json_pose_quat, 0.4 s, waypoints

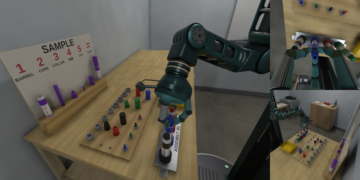R 314 199 111, 0 -1 -100, -32 -95 1, 18, tips 0 -18 151, 15 9 152, -15 9 151. Base. Camera 289 520 406, 35 -79 -50, -93 -36 -6
{"arm": {"position": [0.314, 0.199, 0.111], "rotation": [0.006, 0.987, -0.162, 0.004], "gripper": 0.018, "thumb": [0.000, -0.018, 0.151], "index": [0.015, 0.009, 0.152], "middle": [-0.015, 0.009, 0.151]}, "base": [0.000, 0.000, 0.000]}

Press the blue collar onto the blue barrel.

{"arm": {"position": [0.313, 0.199, 0.110], "rotation": [0.006, 0.987, -0.162, 0.003], "gripper": 0.033, "thumb": [0.000, -0.026, 0.151], "index": [0.022, 0.013, 0.152], "middle": [-0.021, 0.013, 0.152]}}
